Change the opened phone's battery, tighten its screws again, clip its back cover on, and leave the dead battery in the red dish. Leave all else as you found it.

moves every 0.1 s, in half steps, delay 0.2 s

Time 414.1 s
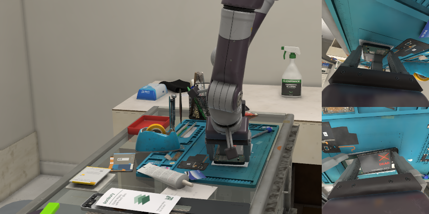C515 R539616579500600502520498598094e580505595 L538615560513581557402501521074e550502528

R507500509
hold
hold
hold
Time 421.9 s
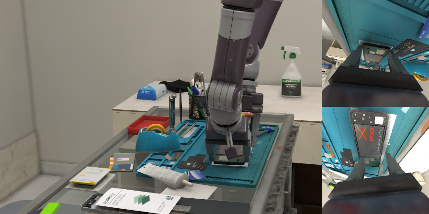C515 R546611566491595470600508497060e587499598 L538615559512582556402501521074e551501528

R504514480490508495500
R503510488
hold
hold
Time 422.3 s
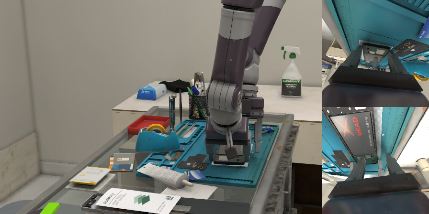C515 R546613561493593463599503487060e587503598 L538615559512582556402501521074e551501528

hold
hold
R504504502
R504508502
R504508502
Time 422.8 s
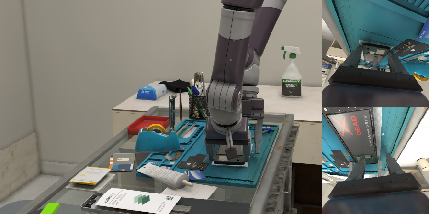C515 R547614561493593463599503488060e587503598 L538615559512582556402501521074e551501528

R502504502
R502502500500500500500
R502502500
hold
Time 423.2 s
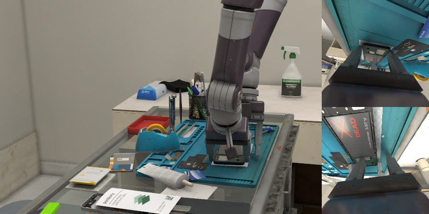C515 R547615561493593463599503488060e587504598 L538615559512582556402501521074e551501528

hold
R502502502
R504502504
R503502506
R503502508
R505504511
R505504511
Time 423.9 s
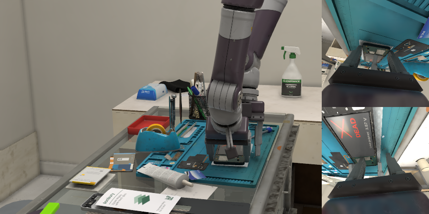C515 R547615561493592463599503488059e587504598 L538615559512582556402501521074e551501528

R507504511
R507504513
R507504513
R507504513
